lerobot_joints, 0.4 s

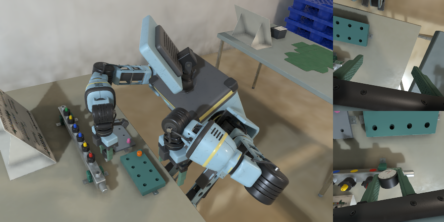R joints 135 7 -91 81 -76 93 -116, 511 24 150, -2 0 -100, -18 98 0, 38. L joints 158 63 -92 121 120 -107 62, 382 290 256, 0 1 -100, 0 100 1, 110. Torso joints 328. Base. Camera 783 802 994, -46 -65 -60, -85 52 8
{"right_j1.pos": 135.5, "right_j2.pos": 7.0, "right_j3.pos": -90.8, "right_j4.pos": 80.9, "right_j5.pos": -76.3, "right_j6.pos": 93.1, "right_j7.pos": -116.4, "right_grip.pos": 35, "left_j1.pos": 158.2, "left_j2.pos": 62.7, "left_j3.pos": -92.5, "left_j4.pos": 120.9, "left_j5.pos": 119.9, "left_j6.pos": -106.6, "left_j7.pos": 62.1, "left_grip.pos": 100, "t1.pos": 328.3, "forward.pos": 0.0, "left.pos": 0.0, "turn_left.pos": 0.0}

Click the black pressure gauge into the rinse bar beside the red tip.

{"right_j1.pos": 135.1, "right_j2.pos": 0.3, "right_j3.pos": -91.8, "right_j4.pos": 64.7, "right_j5.pos": -77.4, "right_j6.pos": 94.3, "right_j7.pos": -115.6, "right_grip.pos": 26, "left_j1.pos": 158.2, "left_j2.pos": 62.8, "left_j3.pos": -92.4, "left_j4.pos": 120.9, "left_j5.pos": 119.9, "left_j6.pos": -106.6, "left_j7.pos": 62.1, "left_grip.pos": 100, "t1.pos": 328.5, "forward.pos": 0.0, "left.pos": 0.0, "turn_left.pos": 0.0}
